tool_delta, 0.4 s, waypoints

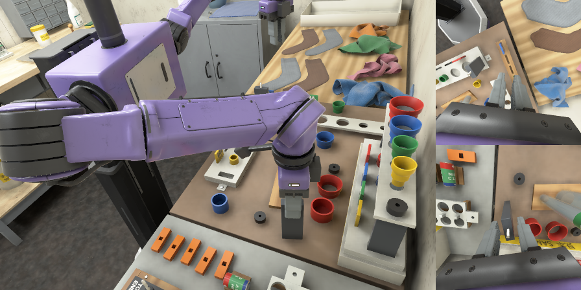R 73 467 364, -1 100 0, 15 0 99, 34. L 135 346 921, 0 100 0, 87 0 49, 16. Base. Camera 583, -10 63 77, 99 16 0

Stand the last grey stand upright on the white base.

R500500506500500500474 L500500500 B500500500
